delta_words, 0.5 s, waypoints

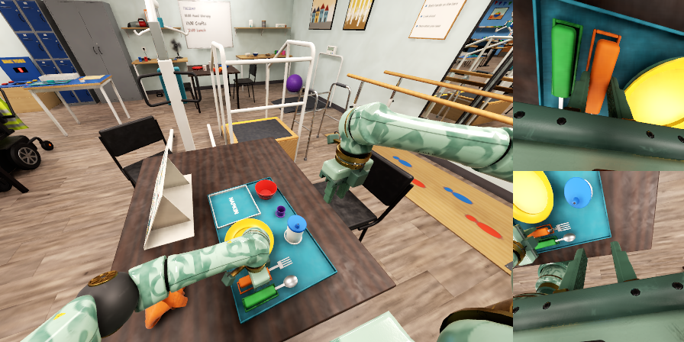R 217 358 319, 0 100 0, 92 0 38, 35. L -6 631 208, 0 100 0, -39 0 92, 25. Base. Head -18 40. Camera 678, 0 64 77, 100 0 0

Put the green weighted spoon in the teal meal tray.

R left 1 down 1 ccw 1 L right 1 down 22 near 1 tipaway 0 open 10 B500500500
